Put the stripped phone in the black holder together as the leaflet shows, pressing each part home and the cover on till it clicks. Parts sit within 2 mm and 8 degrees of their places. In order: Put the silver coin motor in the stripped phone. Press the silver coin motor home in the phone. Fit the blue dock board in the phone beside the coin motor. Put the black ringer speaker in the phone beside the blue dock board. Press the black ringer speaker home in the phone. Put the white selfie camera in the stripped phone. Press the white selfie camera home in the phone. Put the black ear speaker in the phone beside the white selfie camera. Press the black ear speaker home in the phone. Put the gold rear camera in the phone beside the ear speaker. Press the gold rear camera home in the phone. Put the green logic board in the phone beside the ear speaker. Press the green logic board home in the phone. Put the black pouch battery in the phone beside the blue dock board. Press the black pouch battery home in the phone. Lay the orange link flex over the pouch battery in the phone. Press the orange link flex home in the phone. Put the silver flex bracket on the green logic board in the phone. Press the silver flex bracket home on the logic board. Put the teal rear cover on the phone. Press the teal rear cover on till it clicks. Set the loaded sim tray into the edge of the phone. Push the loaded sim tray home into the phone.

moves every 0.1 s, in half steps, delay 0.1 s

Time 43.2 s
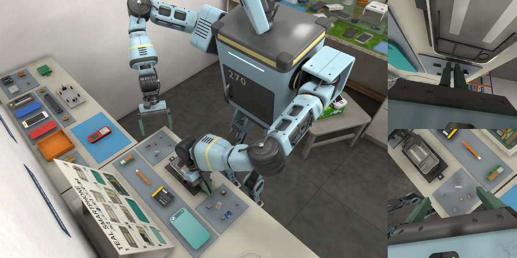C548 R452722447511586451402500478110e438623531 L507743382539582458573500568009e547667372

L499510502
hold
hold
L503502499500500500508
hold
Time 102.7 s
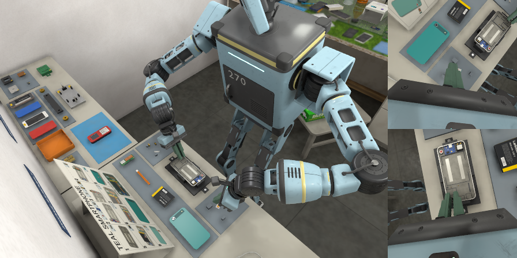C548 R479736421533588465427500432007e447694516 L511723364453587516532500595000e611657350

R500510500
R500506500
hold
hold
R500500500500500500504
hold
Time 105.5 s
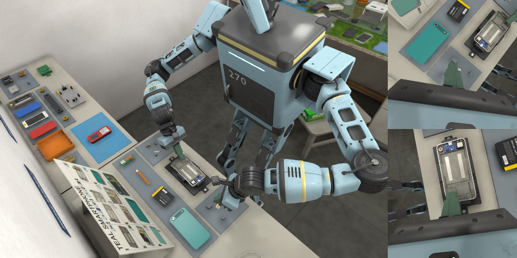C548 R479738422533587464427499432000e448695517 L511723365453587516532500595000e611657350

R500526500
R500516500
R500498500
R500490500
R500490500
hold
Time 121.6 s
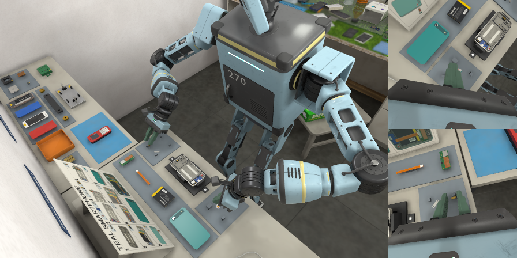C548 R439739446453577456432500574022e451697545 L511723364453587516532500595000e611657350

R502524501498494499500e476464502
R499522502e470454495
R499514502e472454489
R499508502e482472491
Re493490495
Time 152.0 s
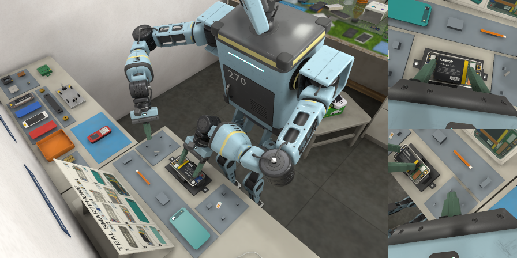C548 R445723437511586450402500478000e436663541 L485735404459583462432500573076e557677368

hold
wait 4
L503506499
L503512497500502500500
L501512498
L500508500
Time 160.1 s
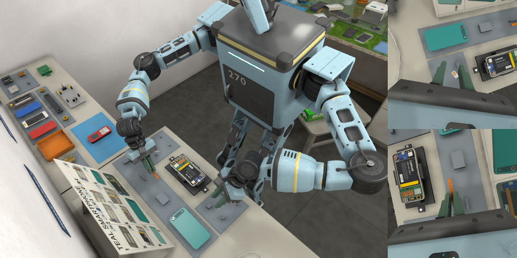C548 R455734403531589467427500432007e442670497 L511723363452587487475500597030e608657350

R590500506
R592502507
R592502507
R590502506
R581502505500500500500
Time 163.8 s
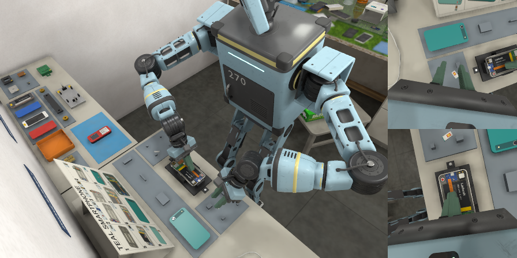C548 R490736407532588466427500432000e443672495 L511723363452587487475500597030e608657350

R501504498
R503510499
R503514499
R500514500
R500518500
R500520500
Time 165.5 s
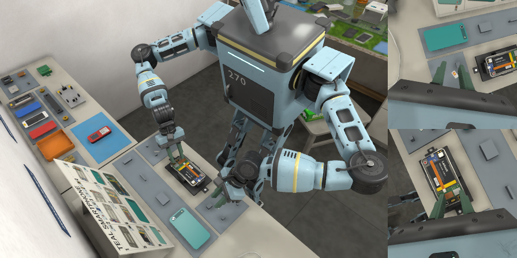C548 R472734420521588457410500456033e437669515 L511723363452587487475500597030e608657350

R427500551500534500500
R429500552500534500500
R429502552498534499500
R433506547498532499500e501490558
R454522532498532499500
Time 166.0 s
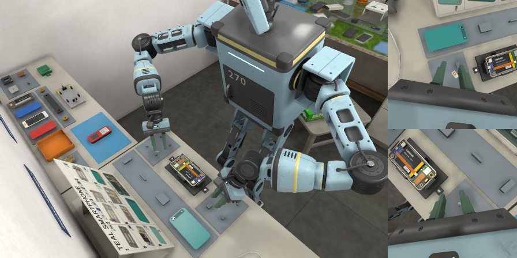C548 R452734433507587452401500486033e436667534 L511723363452587487475500597030e609657350

R477534515500530500500
R494534504500520500500
R498522499500508500500
hold
hold
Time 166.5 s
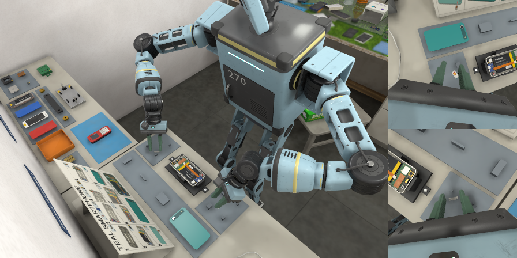C548 R449741435500587451400501502033e437671535 L511723363452587487475500597030e608657350

hold
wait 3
R502514501
R503526499
R502524501
R502516501
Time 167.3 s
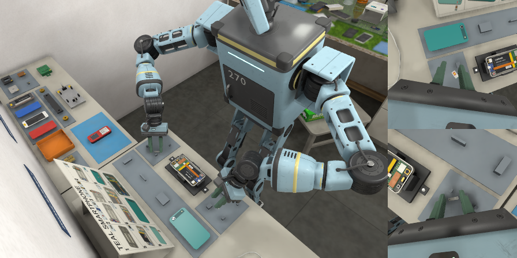C548 R450745435500587451400501501033e437673535 L511723363452587487475500597030e608657350

R500508500
hold
R500504500500502500500
hold
hold
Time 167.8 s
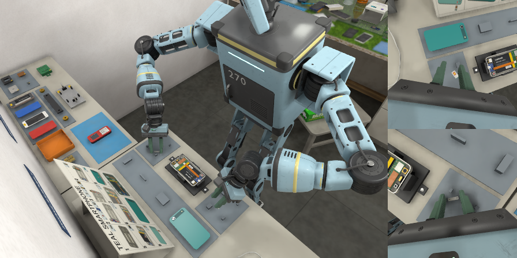C548 R450745435500587451400501502033e438673535 L511723363452587487475500597030e608657350

R500504500500500500488
hold
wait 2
R500502500
R500492500500500500495
R501476498500498500500
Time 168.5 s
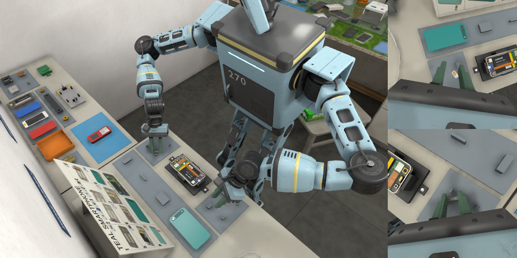C548 R450745435500587451400501502025e438673535 L511723363452587487475500597030e608657350

R506454496500488500500
R514444492500478500500
R531458482500472500500e493474480
R549478467500468500500
R557492462502466501500
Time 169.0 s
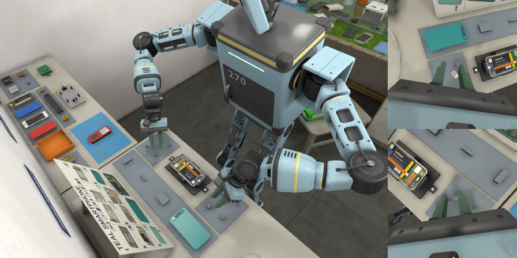C548 R455734432508587451401501485025e436667532 L511723363452587487474500597030e608657350

R560500461502464501500
R559500463500464500500
R559500463500466500500
R557500462500466500500
R557502462500466500500e507500443
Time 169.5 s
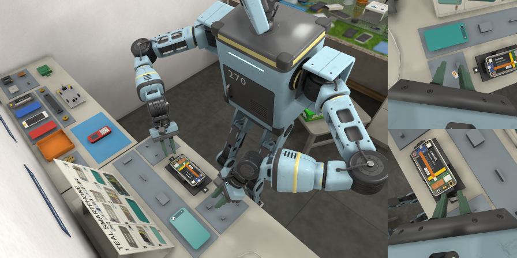C548 R471734422523587457412500453025e437669517 L511723363452587487474500597030e608657350

R556500466500466500500
R550500470500468500500
R531508482500480500500
R512514492500492500500
hold
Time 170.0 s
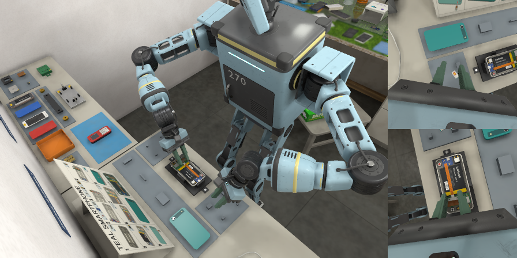C548 R483735415533587464426500432025e439671506 L511723363452587487474500597030e608657350

hold
hold
hold
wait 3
R502506501501498498500
R502512501
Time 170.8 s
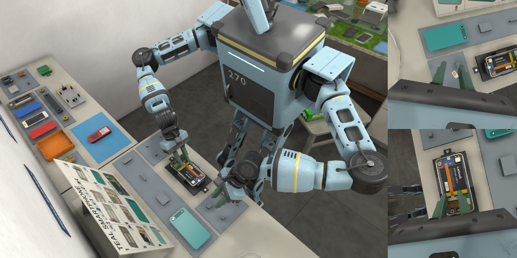C548 R483736415534587464427500432025e439671506 L511723363452587487475500597030e608657350

R502510501
R500508500
hold
hold
hold
R499502502500500500510
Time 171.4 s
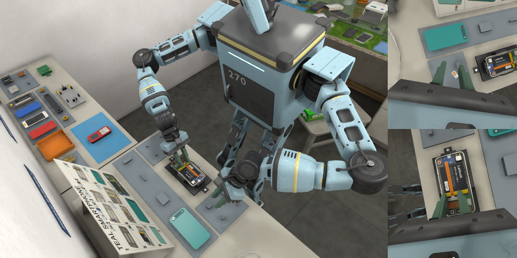C548 R483738415534587464427501432025e440672505 L511723363452587487474500597030e608657350

R499502502500500500503
R500498500
R502492501
R500490500
R500494500
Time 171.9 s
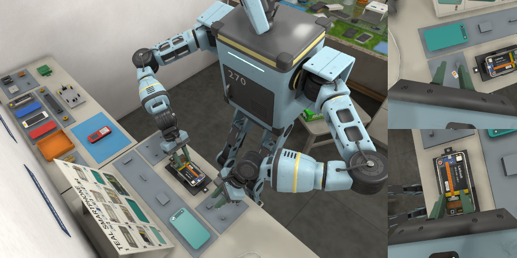C548 R483737415534587464427501432028e439671506 L511723363452587487475500597030e608657350

R500498500
hold
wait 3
R500500500500500500472
hold
hold
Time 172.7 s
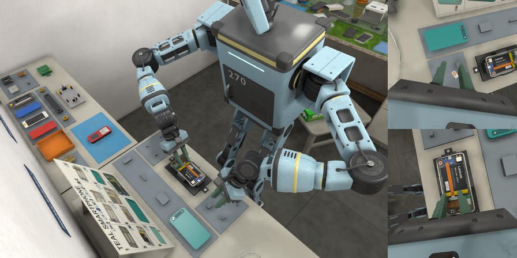C548 R483736415534587464427501432011e439671506 L511723363452587487475500597030e608657350

hold
hold
hold
R500504500
R500508500
R500512500
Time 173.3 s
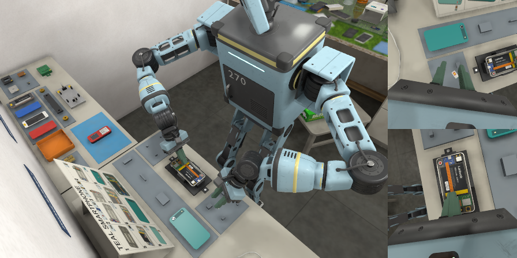C548 R483737415534587464427501432000e439672506 L511723363452587487475500597030e608657350

R500512500
R500516500
R500520500
R500520500
R500520500
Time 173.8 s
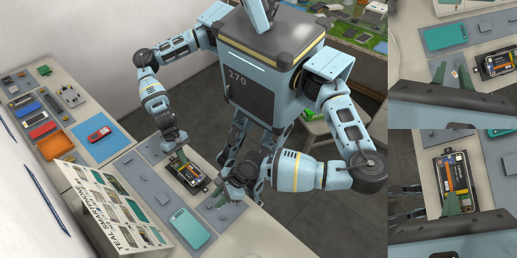C548 R483738415534587464427500432000e440672506 L511723363452587487475500597030e608657350

hold
hold
R500500500 L486506491500510500540
R499480502502502501500 L474512484501522498540
R493460506500508500500 L470514484501530498540
R486450514500514500500 L471512487499536497537
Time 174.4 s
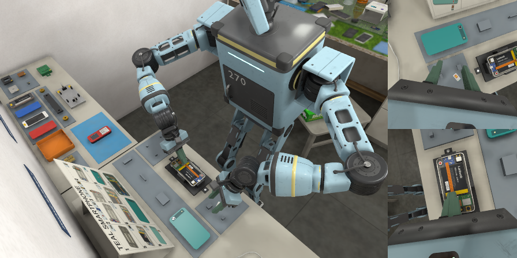C548 R482733415533587463425501434000e438670507 L506725361452587494488500599061e605657350

R476464525500522500500 L471516485499536497500
R466482534500530500500e487480551 L470516484501536498500
R459492540498534499500e489484558 L471518485501536498500
R457492541498534499500 L471516485498536499500
R459494540500532500500 L471518485498536499500
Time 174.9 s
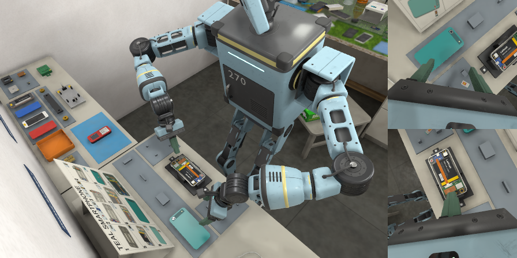C548 R473727424522587455410501456000e435665521 L498730357454588511523500597084e597659350

R461494541500532500500 L472518483499538497500
R459496540500532500500 L472518483499538497500
R458496542500532500500 L471516485499536497500
R458496542500534500500 L471518485498536499500
R459496540500534500500 L473518486496536499500
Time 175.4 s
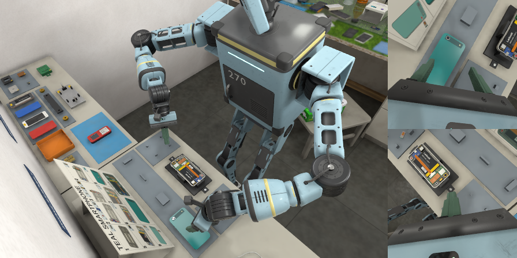C548 R461726435507587451401500486000e436664536 L490734352462589526555499584084e584664353

R459496540498532499500 L474518484497536497500
R461494541498532499500 L475518486499534497500
R468496533500528500500 L486520492500522500500
R477498521500520500500 L497518497498510499500
R489498511500512500500e501492509 L501512498
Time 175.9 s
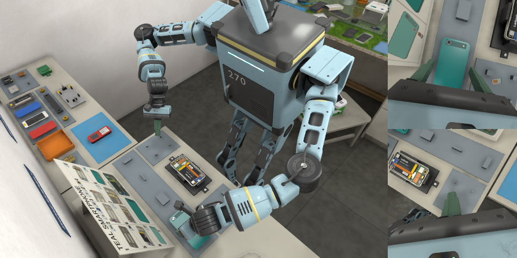C548 R452725444494586450401501513000e437664546 L486739350470589533573499568084e571669358

hold
hold
hold
hold
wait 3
L499508502502500501500
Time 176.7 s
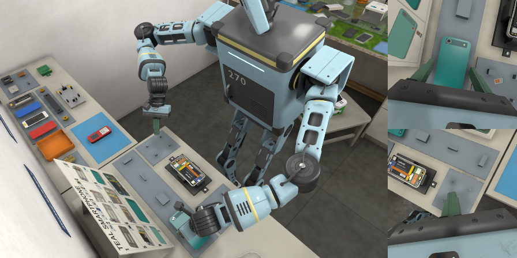C548 R452725445493586450401501515000e437663547 L486739350470590533574499568084e571669358

L498514506504500501500
L498514506
L497510501
L500506500
hold
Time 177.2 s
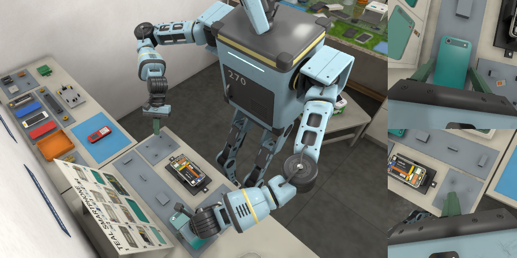C548 R452725445493586450401501515000e437663547 L485742350470589535574499568084e570671359

hold
hold
L500500500500500500489
hold
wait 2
L500492500
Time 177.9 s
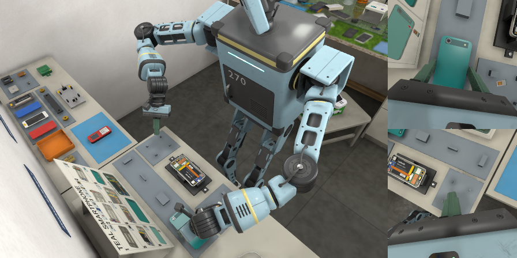C548 R452725445493586450401501515000e437663547 L485742350470589534574499568076e570671359

L500476500
L499458513
L495446535e517462483
L494454562
L491478584
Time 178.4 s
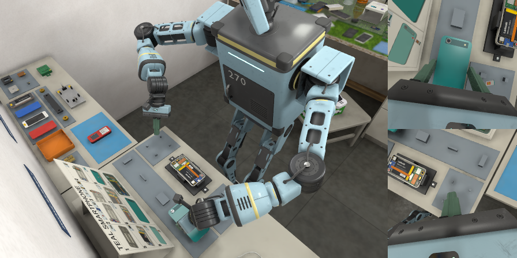C548 R452725445493586450401501515000e437663547 L484732358470589534573499568076e573664356

L489494596
L489498603
L489498603501500503500
L490500601
L491500593
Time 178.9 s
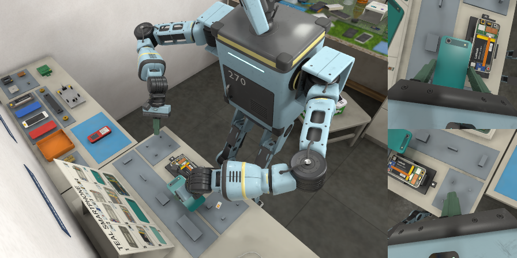C548 R452725445493586450401501515000e437663547 L481731385469589534573499568076e572663356

L494500579500500500500
L494504555
L498510529
L500512511
hold
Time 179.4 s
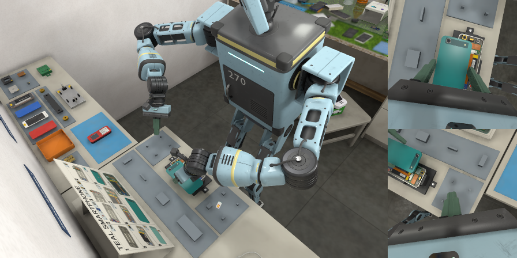C548 R452725445493586450401501515000e437663547 L480733398469589534573499568076e568663358

hold
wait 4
L503502514e497492501
L508504531
L509504540499502502500
L510508540
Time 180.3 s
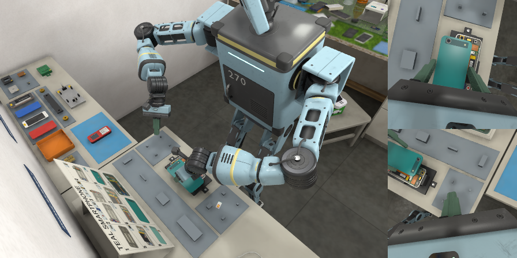C548 R452724445493586450401501515000e437663547 L481733402469589534573500568076e567662358

L509508533500502500500
L507508526
L503510514501502498500
L500512504
hold
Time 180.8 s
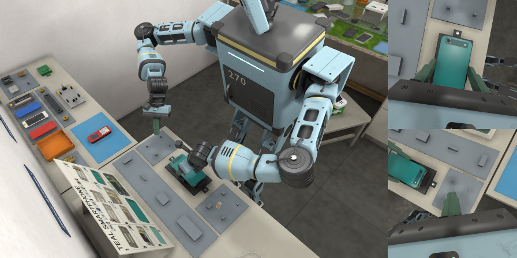C548 R452725445493586450401501515000e437663547 L483736409470589534574499567076e565664359

hold
hold
L501502498499500502510
L501502498499500502503
L500496500
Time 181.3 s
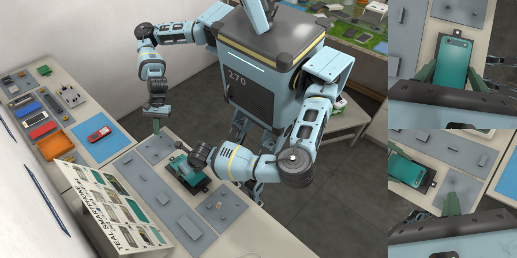C548 R452725445493586450401501515000e437663547 L483737409470589534574500567086e566664359

L500488500
L500488500
L500494500
hold
hold
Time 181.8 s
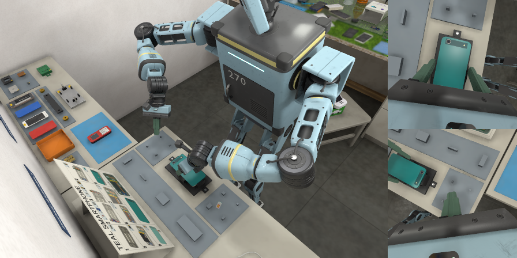C548 R452725445493586450401501515000e437663547 L483735409470589534574500567079e566663359

L500500500500500500460
L500500500500500500460
L500500500500500500460
L500500500500500500468
hold
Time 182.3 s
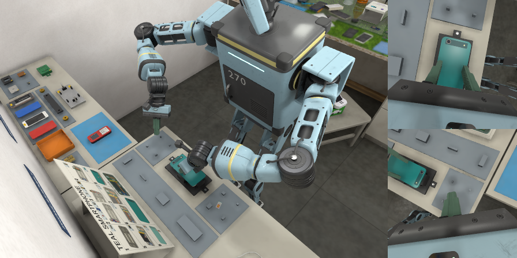C548 R452725445493586450401501515000e437663547 L483735409470589534574500567033e566663359

hold
L499502502
L499508502
L500514500
L500516500
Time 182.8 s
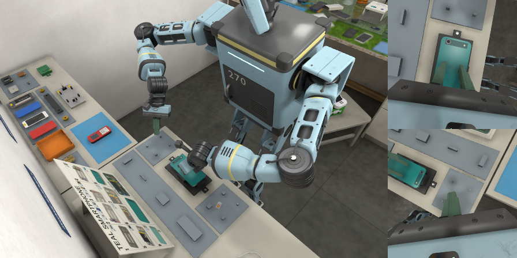C548 R452724445493586450401501515000e437663547 L483736409469589534575500567030e566664359

L500518500
L500524500
L500530500
L500534500
L500540500
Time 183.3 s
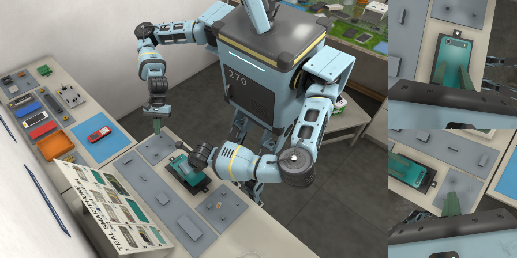C548 R452725445493586450401501515000e437663546 L483736409469588535575500567030e566664359

L500544500
L500548500
hold
hold
L500532500497498497493
L500516500497496497500
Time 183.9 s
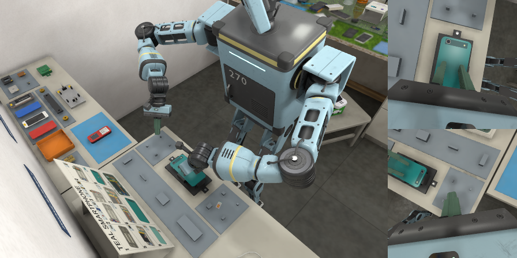C548 R452725445493586450401501515000e437663546 L483736409469588536574500567030e566665359

L501502496498484499500
L504490491499472502500e514480490
L511482483500466504500e527476487
L517480477502464505500e536482484
L523490474503464503500
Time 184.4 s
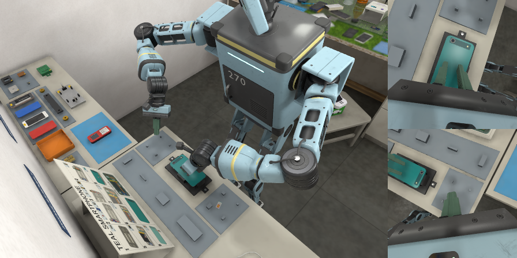C548 R452724445493586450401501515000e437663547 L485734406461588528559500581023e571661356

L523500474503464503500
L523500472501464503500
L523502472501464503500
L523500472501464503500
L523502472501464503500e533512493
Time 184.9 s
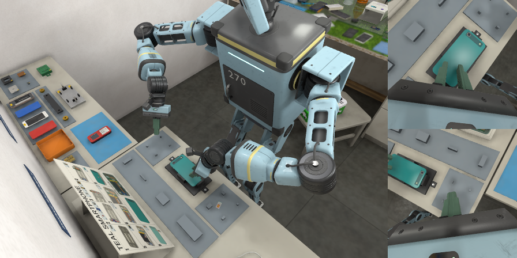C548 R452724445493586450401501515000e437663547 L491733399451586514528500596023e582663353

L523502472500464504500e530512494
L523502474500464504500e529514496
L523502474501466503500
L523500472501466503500
L525504473501464503500
